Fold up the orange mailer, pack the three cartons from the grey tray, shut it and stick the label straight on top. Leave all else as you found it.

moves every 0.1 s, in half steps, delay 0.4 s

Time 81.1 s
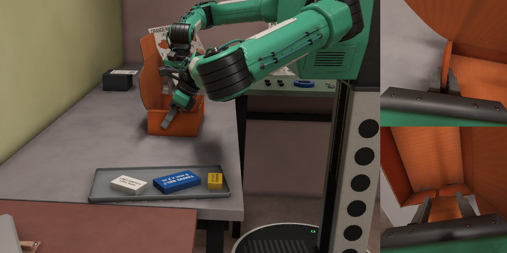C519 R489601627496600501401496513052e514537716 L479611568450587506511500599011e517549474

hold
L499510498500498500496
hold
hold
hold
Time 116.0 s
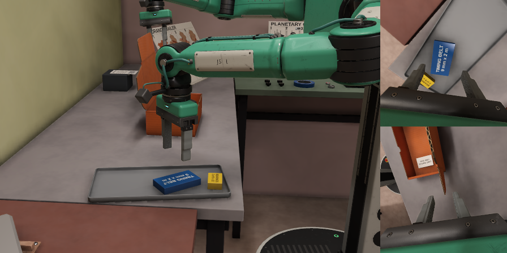C519 R470561645508598482402511515039e538527711 L491598480500600500448500585076e572531435

L502534501
L502526501
L502524501500500500497
L502520499
L502512499
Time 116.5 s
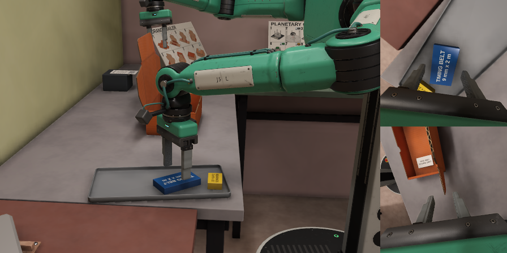C519 R470561645508598482402511515039e538527711 L491610479500600500448500586076e571535436

L502504501
L502500501
hold
L501498502500500500497
hold
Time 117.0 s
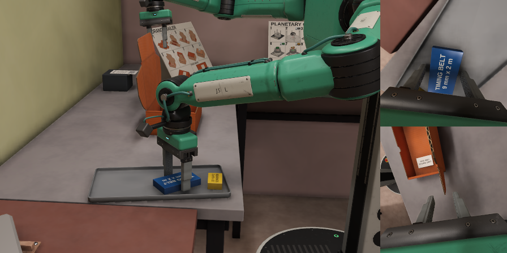C519 R470561645508598482402511515039e538527711 L491616479500600500448500586073e571537437

L502498501500500500497
hold
L502498499501500502497
hold
L502496501500500500497
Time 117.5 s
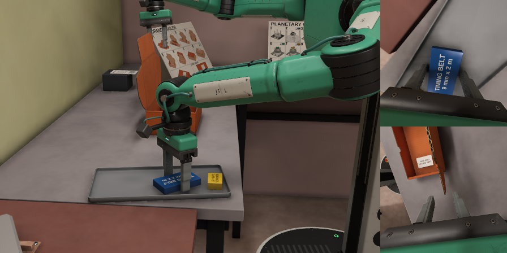C519 R470561645508598482402511515039e538527711 L491617479500600500448500586067e571537437

hold
L501498502500500500497
hold
L502498501500500500497
hold
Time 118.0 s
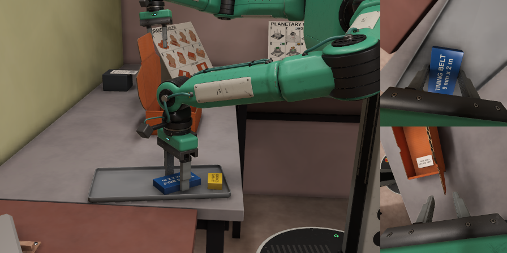C519 R470561645508598482402511515039e538527711 L491617479500600500448500586061e571537436

L502498499500500500497
hold
L502490501
L502476501
L502454506e496482499
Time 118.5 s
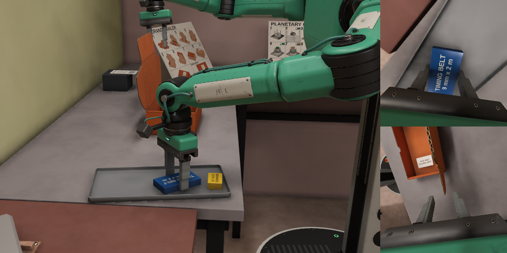C519 R470561645508598482402511515039e538527711 L491617479500600500448500586056e571537437

L503436516498502501500e494478500
L501428537498506501500e487480504
L501436565500510500500e469490516
L500446584500514500500e457492523
L501456594500516500500
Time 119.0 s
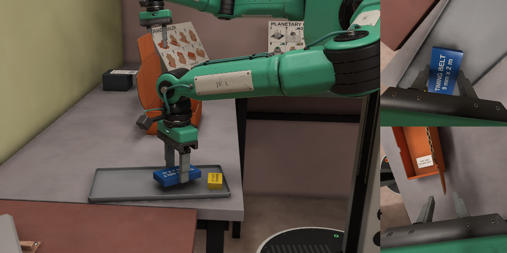C519 R470561645508598482402511515039e538527711 L491610479500600500448500586055e571535436

L502464598500516500500
L503470599500516500500
L503474599500516500500
L501478600500518500500e438498550
L501484600500518500500e437496554
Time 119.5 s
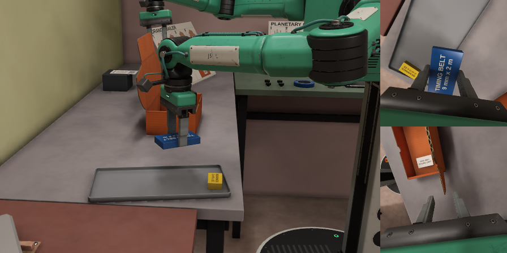C519 R470561645508598482402511515039e538527711 L491596499499600500459500591055e564532440

L501488602500516500500
L503492601502516499500
L503494601502518499500
L503496599500518500500
L501498602500516500500e445500575
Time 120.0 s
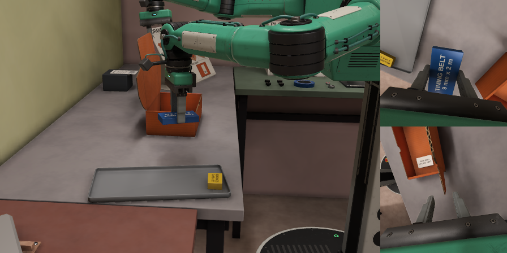C519 R470561645508598482402511515039e538526711 L491591523499600500472500596055e549532451

L501498602501516502500
L501498602501516502500
L501498600500516500500
L501498600500518500500
L501498600502518499500
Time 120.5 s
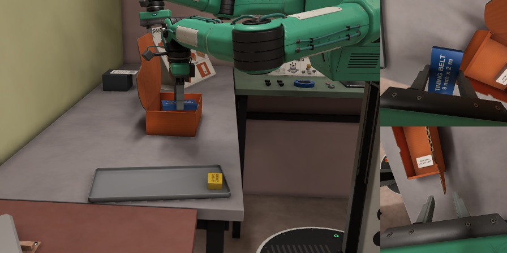C519 R470561645508598482402511515039e538527711 L491590554500600500489500599055e534533469

L501500602502518501500e469500593
L504500589501514502500
L504500568501512502500
L502500541
hold
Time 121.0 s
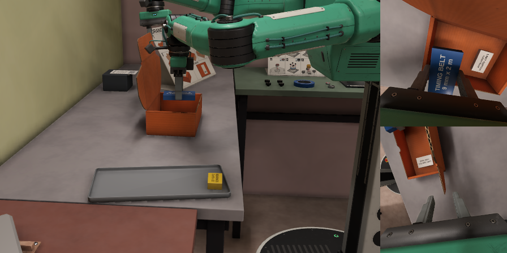C519 R470561645508598482402511515039e538527711 L490590581500600500505500600055e523535492

L502496499500502500500
hold
hold
L498522499
L496548499
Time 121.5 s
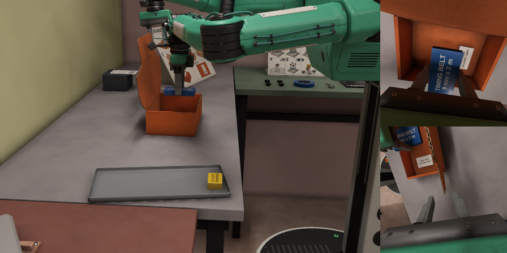C519 R470561645508598482402511515039e538526711 L490591594500600500512500599055e519534506

L495572497
L493580498e505540511
L496570499e505532509
L499550498e504524507
L501538498
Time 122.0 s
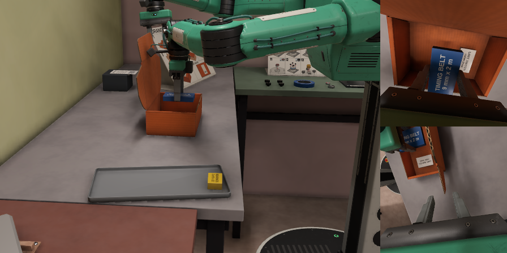C519 R470561645508598482402511515039e538526711 L489597595500600500513500599055e519537507

L501530498
L501522498
L502514499500500500508
L502506499
hold
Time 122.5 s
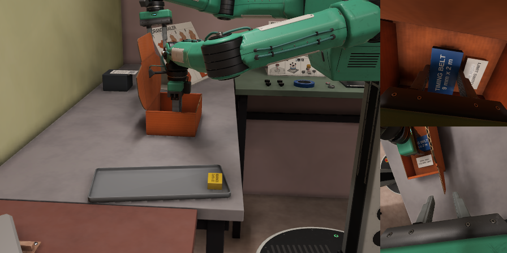C519 R470561645508598482402511515039e538526711 L488614594500600500513500599055e521545509

hold
L502494499
L502482499
L504466499
L505446496
L507430496
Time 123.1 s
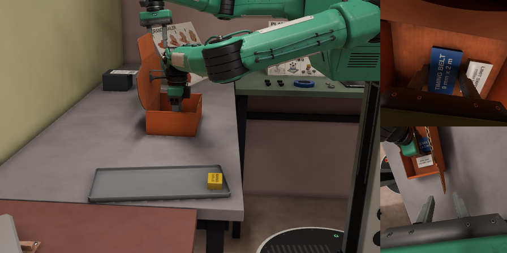C519 R470561645508598482402511515039e538526711 L488617594500600499513500599063e521547509

L510416497e493454490
L516412489
L529442458500500500500
L538480424
L535500402
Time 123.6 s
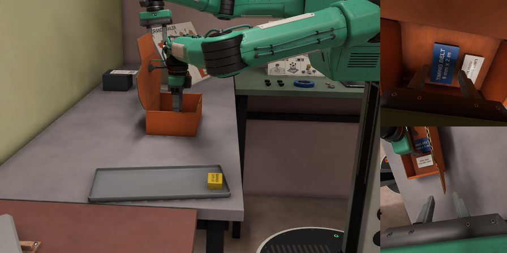C519 R470561645508598482402511515039e538526711 L489606594500600500513500599063e520543508

L529502395500498500504
L525502396e538494405
L524502399
L522502399
L521502397499498498500
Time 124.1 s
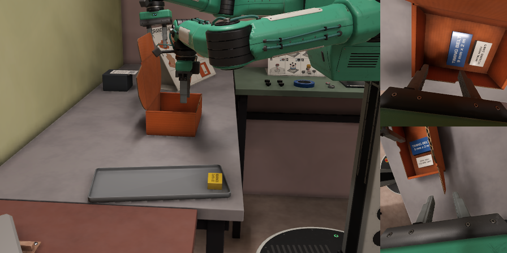C519 R470561645508598481402511515039e538527711 L496594581499600500513500599063e523536492

L519502398
L519502398500498500504e562492421
L519502398e563486427
L519502398
L518502401
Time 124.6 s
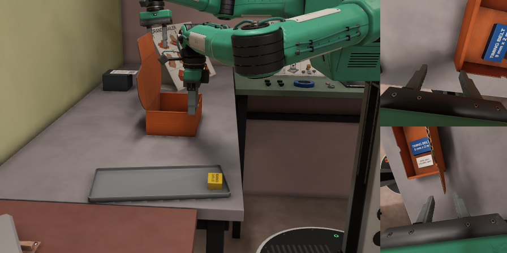C519 R470561645508598481402511515039e538526711 L502595553499600500512500599067e536535467

L518502401499498498500
L517502399
L517504399500498500504
L517504399
L518502401e574482461
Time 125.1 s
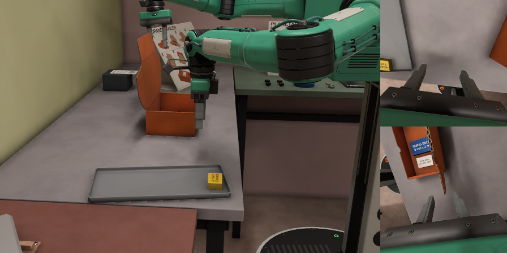C519 R471561645508598482402511515039e538527711 L506596526499600500511500599071e554533447

L520502400
L517504405500498500500
L514502421
L510500443
L506500471498500501503
